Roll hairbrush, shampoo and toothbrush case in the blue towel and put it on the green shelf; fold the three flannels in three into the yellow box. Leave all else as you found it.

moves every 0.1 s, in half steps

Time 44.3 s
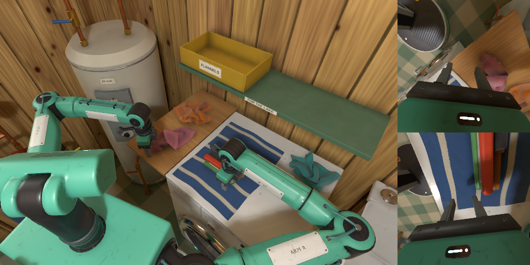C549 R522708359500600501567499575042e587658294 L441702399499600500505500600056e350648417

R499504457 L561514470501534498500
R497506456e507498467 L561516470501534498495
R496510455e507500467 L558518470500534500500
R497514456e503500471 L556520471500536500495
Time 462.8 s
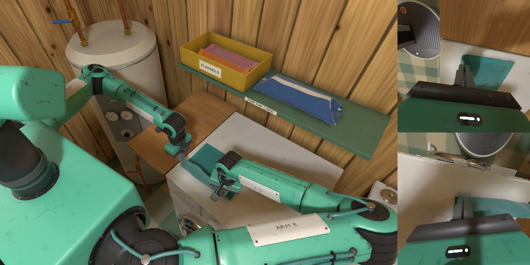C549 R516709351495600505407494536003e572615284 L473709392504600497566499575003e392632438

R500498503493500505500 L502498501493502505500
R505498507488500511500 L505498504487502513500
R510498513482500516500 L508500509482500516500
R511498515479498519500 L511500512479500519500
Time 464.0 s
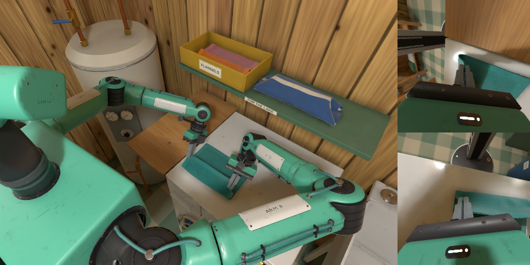C549 R524714360459583463413475542003e568624302 L481715400468584456557555561003e409643430

R511522515479500519500 L508528512478502521500
R508524512479498519500 L508528509478502521500
R505520509484498516500 L505522507484500516500
R502512504490500509500 L500514503490500509500
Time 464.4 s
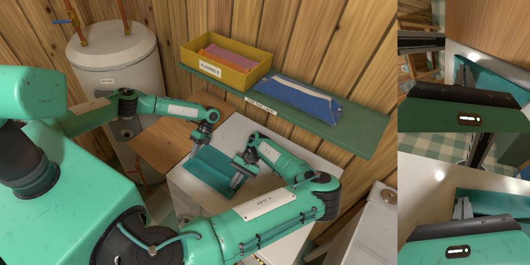C549 R527719363448570451416470545003e563632311 L483721402456570443548571551003e419650422

R499504502495500506500 L497504500
hold
hold
hold
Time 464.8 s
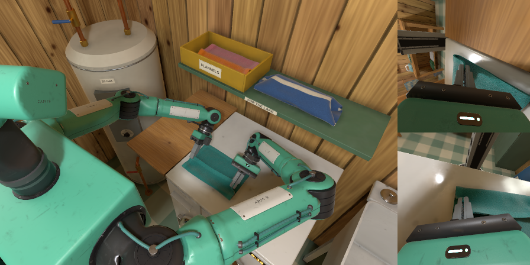C549 R527720364447568449417469546003e562634312 L483722402455568442547573549003e421651420

hold
hold
hold
R498498499
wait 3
R495502496498500499510 L497500500500500500509
R494504495498500499517 L497500500500500500517
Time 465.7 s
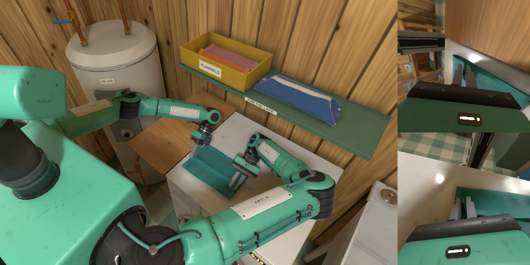C549 R527720363447568449417470546020e562634312 L483722402455568442547573550019e421651420

L498498499
R497498500501502498500
R500492503503502497500 L502494504504500498500e507488498
R505486507502504494500 L508492512508500494500
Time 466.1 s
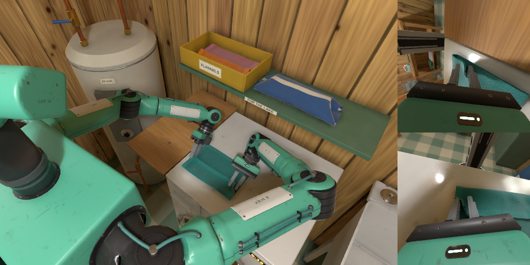C549 R527720364447569450417470547020e562634312 L484721403456570444548572551020e421651420

R514474514503508487500 L516486521512500489500
R521466522504510483500 L519484527513500487500
R522470524504516480500 L519484527513500487500
R519478521501522480500 L516488521515500489500
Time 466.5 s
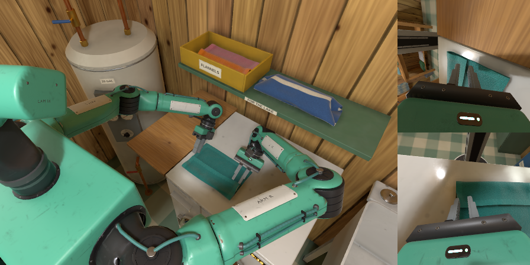C549 R532714368452577457419480555020e564628311 L489719409462578451554562557020e421646422

R516486518499524479500 L514488517515498489500
R513490516498526480500e500476503 L510490513512500489500
R509492510498528480500e502478501 L507492511510500491500
R509492510498528480504 L506494508510500491504
